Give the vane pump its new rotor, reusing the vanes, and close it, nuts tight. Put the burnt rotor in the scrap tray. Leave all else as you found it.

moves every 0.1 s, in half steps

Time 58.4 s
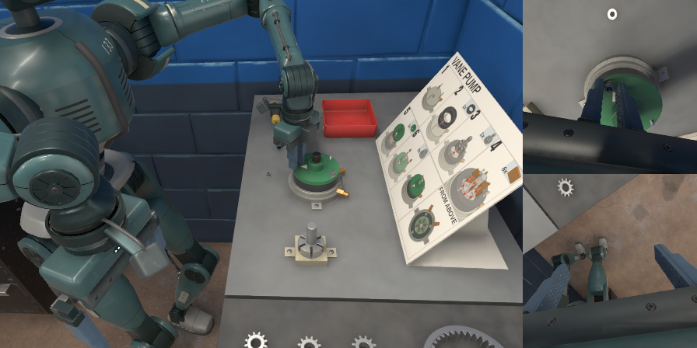C541 R453598316501600500463500407110e382528295 L511641427500600500576500565017e493561496

L500500500500614500500
L500500500500612500500e500500500
L500500500499614498500
L500500500499614498500
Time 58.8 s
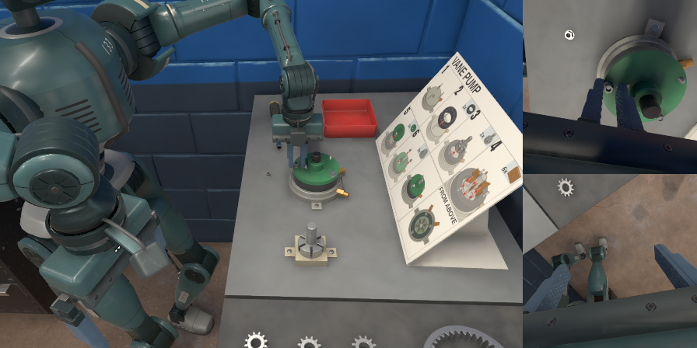C541 R453598316501600500463500407110e382528295 L511640427500600500599500484017e494561496

L500500500500614500500e501502497
L500500500502614499500
L500500500499614498500
L500500500499616498500e499498503
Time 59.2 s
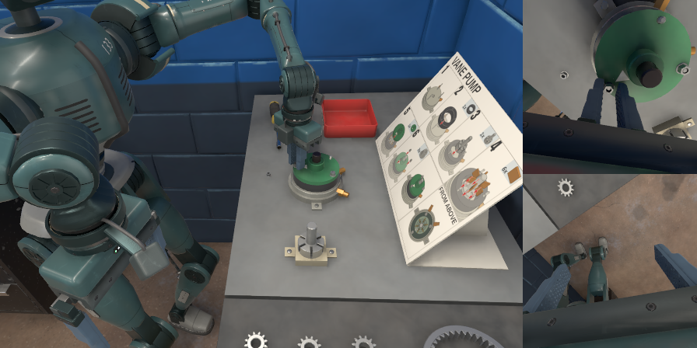C541 R453598315501600500463500407110e382528295 L511641427500600500551500414017e494563496

L500500500499614498500
L500500500499614498500
L500500500500614500500e500500500
L500500500500606500483
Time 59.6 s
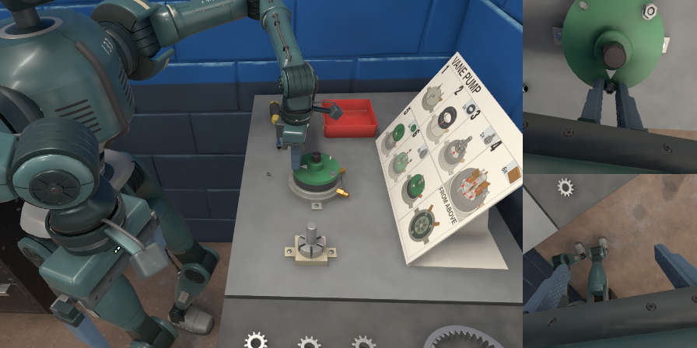C541 R453598316501600500463500407110e382528295 L511641427500600500467500406017e494562496

L500500500499566498500
L500500500500522500500
hold
L500500500500492500500
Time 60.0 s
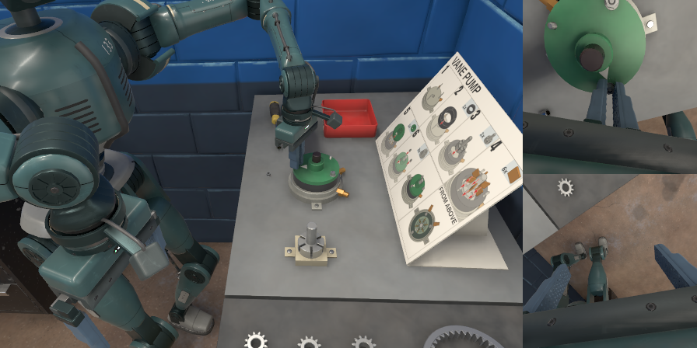C541 R453598315501600500463500407110e382528295 L511641427500600500441500419009e494563496

L500500500500452500500
L500500500500408500500e500498500
L500500500500388500500
L500500500501386502500e500494500
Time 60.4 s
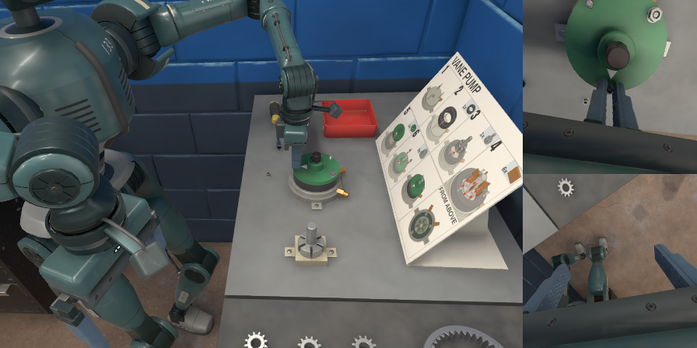C541 R453598316501600500463500407110e382528295 L511640427500600500495500400009e494563496

L500500500501386502500
L499500498500386500500
L501500497500386500500e500498500
L501500497498386501500
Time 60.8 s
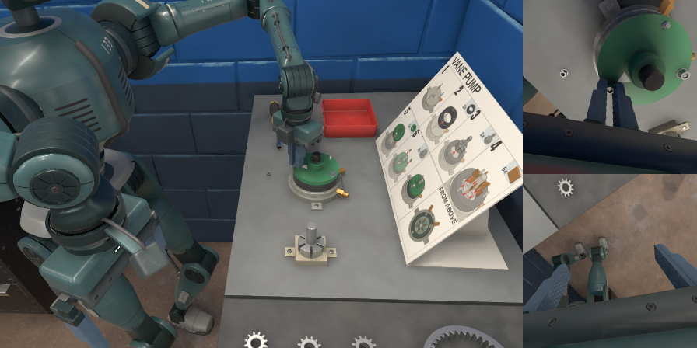C541 R453598316501600499463500407110e382527295 L511640427500600500573500432009e494562496

L501500497498386501500e499492498
L501500497498386501500
L501500497500386500500
L503500497500386500500e501498497
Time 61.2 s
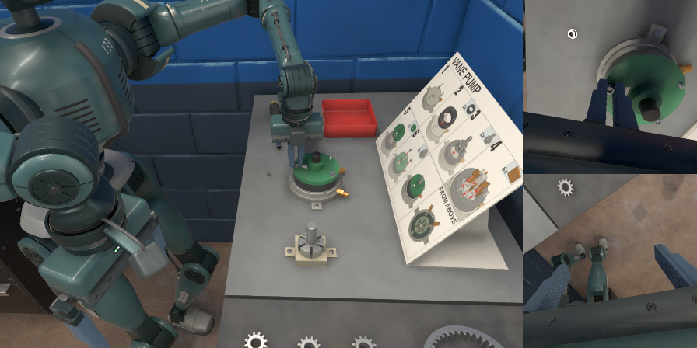C541 R453598316501600500463500407110e382528295 L511640427500600500599500512009e493561496

L503500497498386501500
L503500497498384501500e501496496
L503500497498384501500
L505500496500386500500
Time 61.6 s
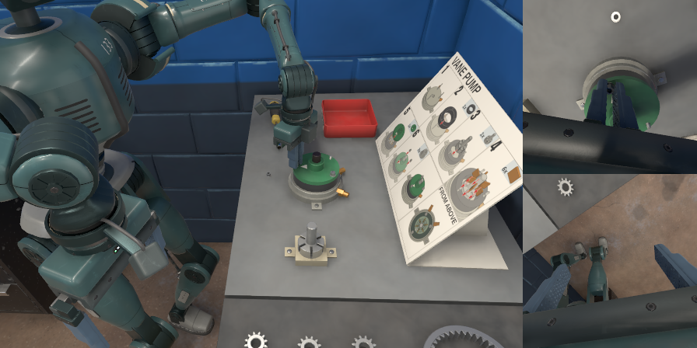C541 R453598316501600500463500407110e382528295 L511640427500600500554500584009e493561496

L506500498500386500500e500496500
L506500498500386500500
L506500498499386498500e501494496
L506500498499386498500
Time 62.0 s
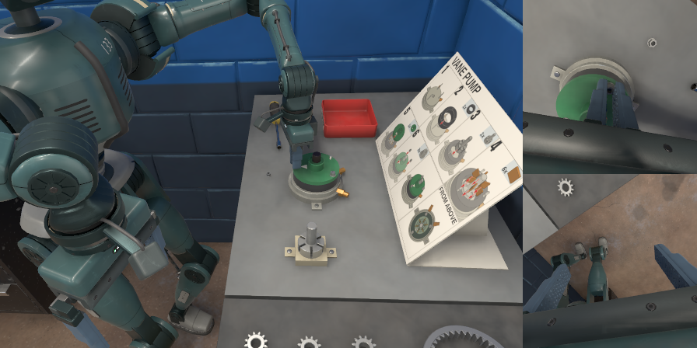C541 R453598316501600500463500407110e382528295 L511640427499600500471499596009e494560495

L506500500499386498500
L504500501500386500500e499492498
L504500501500384500500
L504500501500392500500
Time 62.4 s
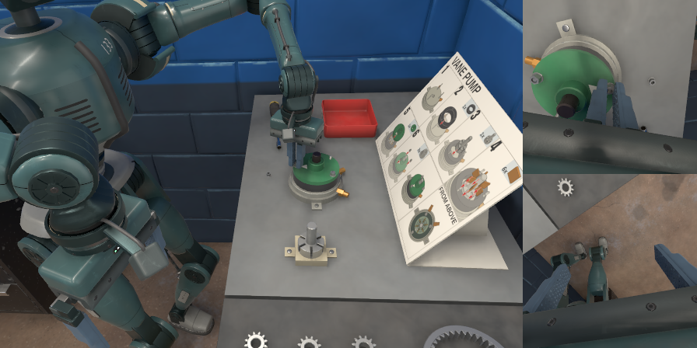C541 R453598315501600500463500407110e382528295 L511640427499600500408499539009e494559495

L504500501499434498500
hold
hold
L503500501500500500500
hold
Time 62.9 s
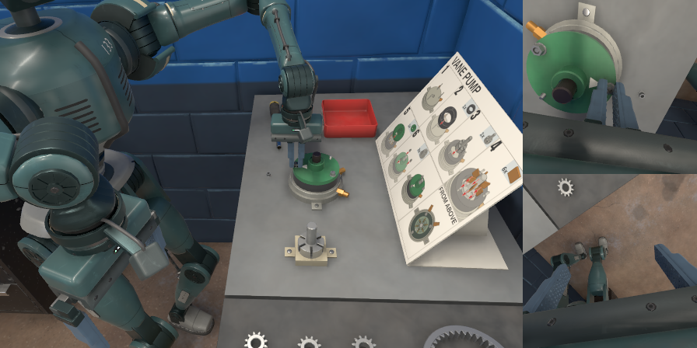C541 R453598315501600500463500407110e382528295 L511640427500600500401500510009e494559495

hold
L503500501500500500510
L503500501502500499508
hold
hold
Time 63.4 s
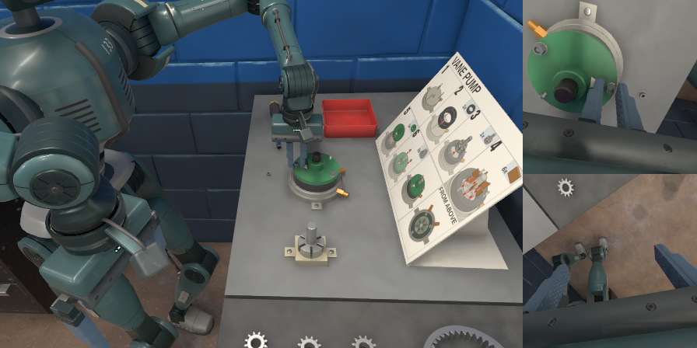C541 R453598315501600500463500407110e382528295 L511640427500600500400500510017e494559495

L500500500500510500500
L500500500500550500500
L500500500499590498500e499498503
L500500500497610499500
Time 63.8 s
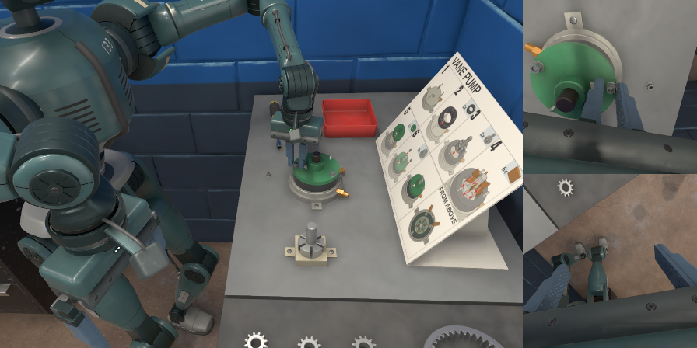C541 R453598315501600500463500407110e382528295 L511640427500600500411500545017e494559495

L500500500500614500500
L500500500502614499500e501502497
L500500500500614500500
L500500500500614500500e500500500
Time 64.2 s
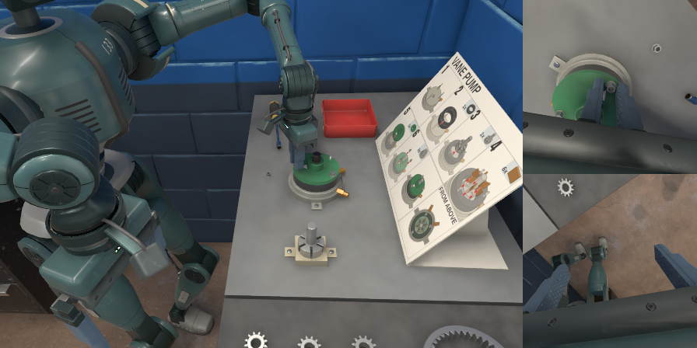C541 R453598315501600500463500407110e382528295 L511640427500600500477500597017e494560495

L500500500499614498500
L500500500499614498500
L500500500500614500500e500502500
L500500500500614500500
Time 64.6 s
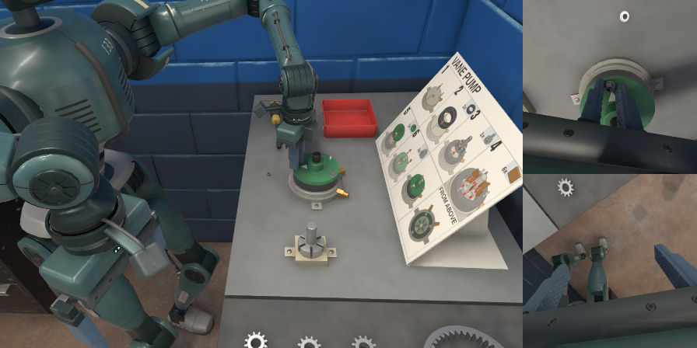C541 R453598316501600500463500407110e382528295 L511640427500600500559500580017e493561496

L500500500501614497500e501500497
L500500500501614497500
L500500500500614500500
L500500500500614500500e500502500
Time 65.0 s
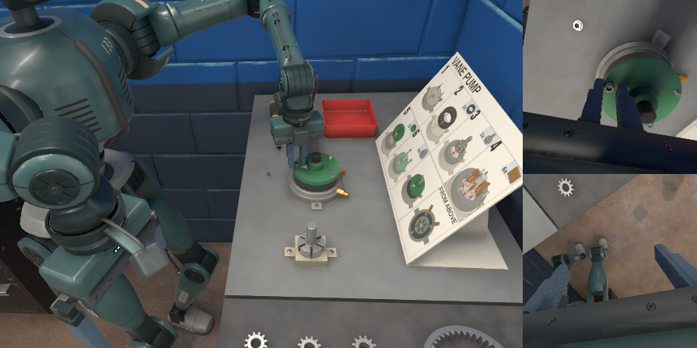C541 R453598315501600500463500407110e382527295 L511640427500600500600500506017e494562496

L500500500500616500500
L500500500499614498500e499498503
L500500500499614498500
L500500500501614497500
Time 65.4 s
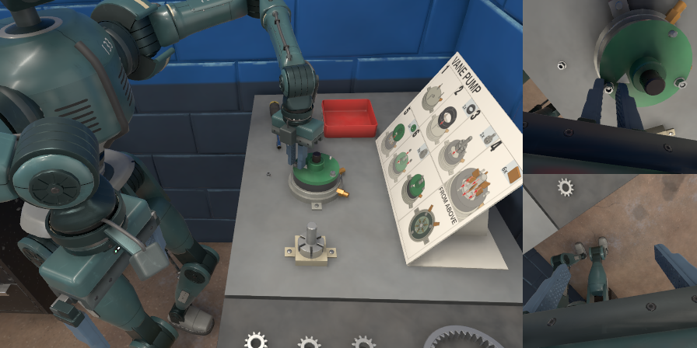C541 R453598315501600500463500407110e382528295 L511640427500600500568500427017e494562496

L500500500502614499500e501500497
L500500500500614500500
L500500500499614498500
L500500500499614498500e500502500
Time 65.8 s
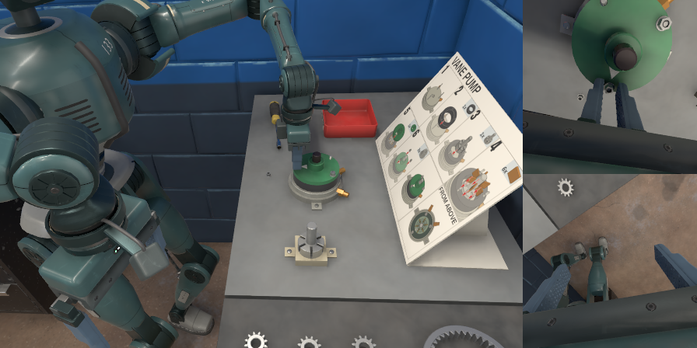C541 R453598315501600500463500407110e382528295 L511640427500600500488500401017e494563496

L500500500500606500483
L500500500500566500500
hold
hold
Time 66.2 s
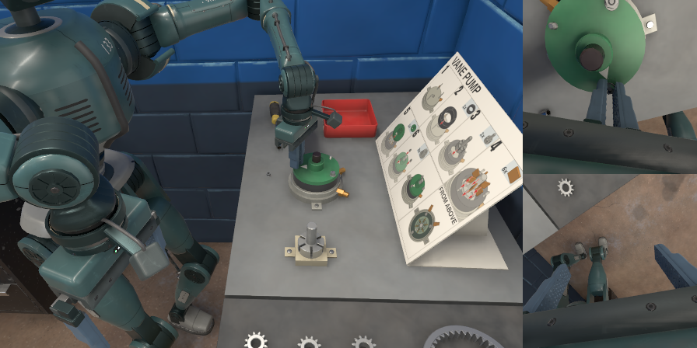C541 R453598315501600500463500407110e382528295 L511640427500600500441500419010e494563496

L500500500500492500500
L500500500500452500500e501494496
L500500500500408500500
L500500500501388502500
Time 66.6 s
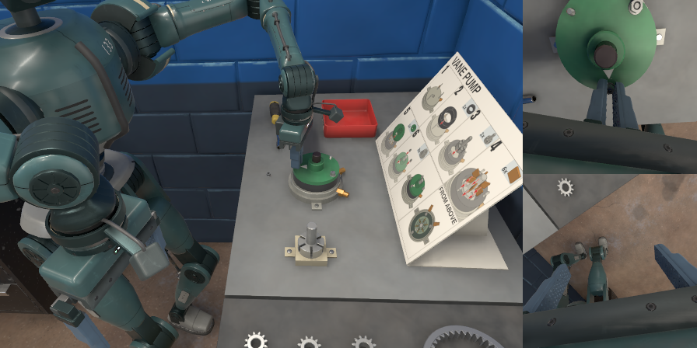C541 R453598315501600500463500407110e382528295 L511640427500600500474500404009e494562496

L500500500499386503500e500496500
L500500500498386501500
L499500498500386500500
L499500498501386502500e501494496
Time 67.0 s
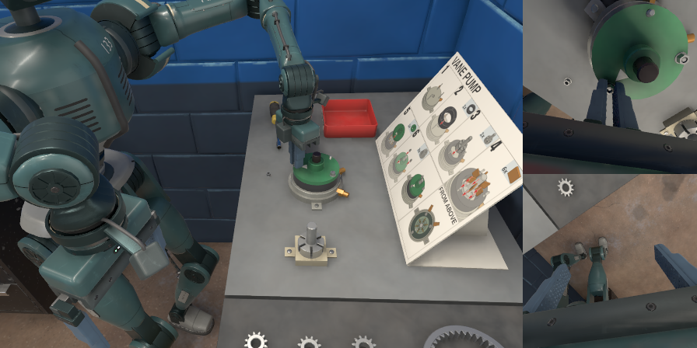C541 R453598316501600499463500407110e382527295 L511640427500600500557500418009e494562496

L501500497500386500500
L501500497500386500500
L501500497498386501500
L501500497498386501500e501496496
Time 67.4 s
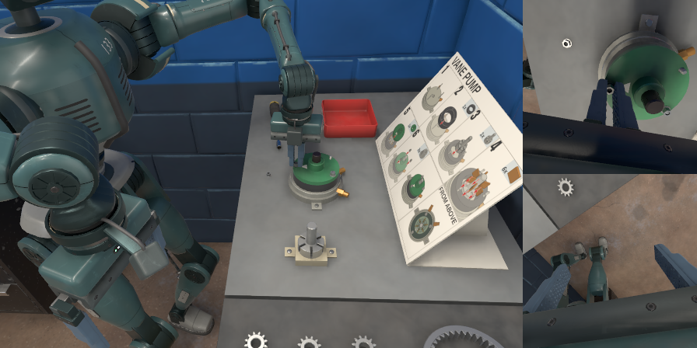C541 R453598316501600500463500407110e382528295 L511640428500600500600500491009e493562496

L503500497498386501500
L503500497500386500500
L503500497500386500500e501492496
L505498496500386500500
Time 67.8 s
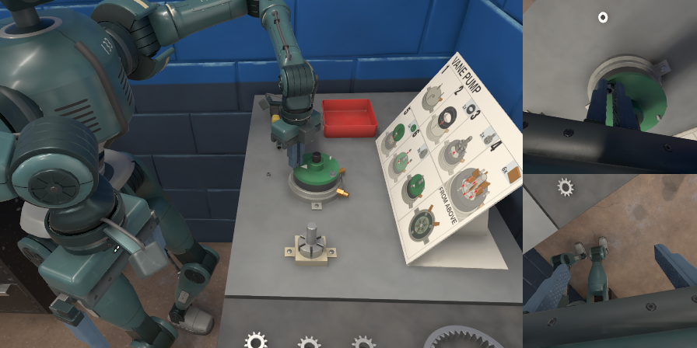C541 R453598316501600499463500407110e382528295 L511640427499600500571500570009e493561496

L505498496500384500500
L506498498499386498500
L506498498499386498500e499496503
L506496498499386498500
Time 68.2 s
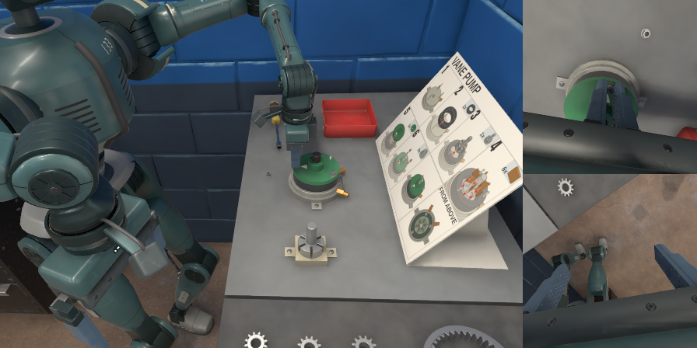C541 R453598315501600500463500407110e382528295 L511640427499600500492499600009e494560495

L506496498499386498500e499490498
L506494500499386498500
L506494500500386500500
L504492501500384500500e498492501
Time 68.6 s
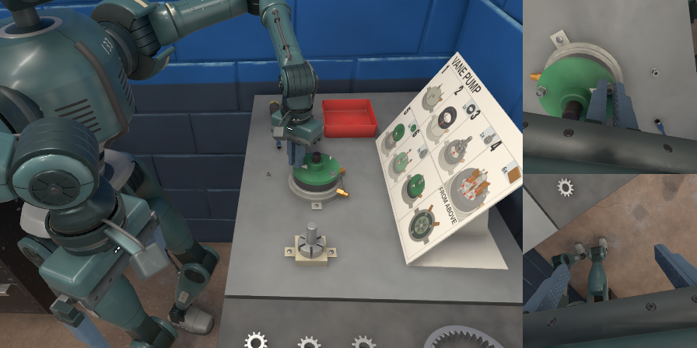C541 R453598315501600500463500407110e382528295 L511640427499600500419499558009e494560495

L504490501499392498500e497484499
L503494501501434497500e499492498
L501500502500478500500
hold
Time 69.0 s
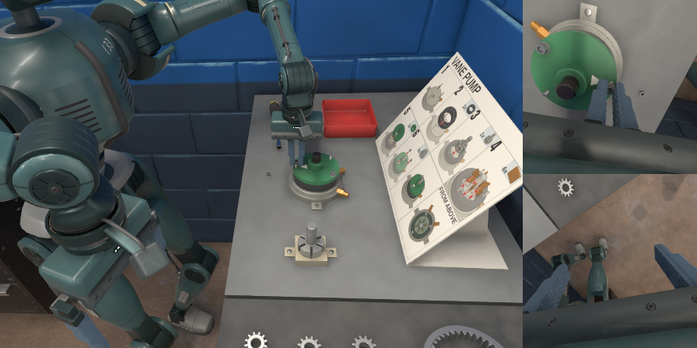C541 R453598315501600500463500407110e382528295 L511639427500600500401500510009e493558495

L500500500
hold
L499494498502504499500
L497488499502512499500
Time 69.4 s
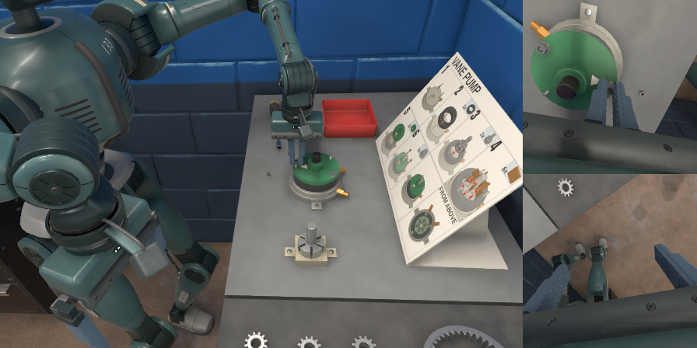C541 R453598316501600500463500407110e382528295 L511638427500600500401500511009e493558495

L493488498500530500500
L489492498500550500500
L483496494500574500500
L478498491500594500500e501500497
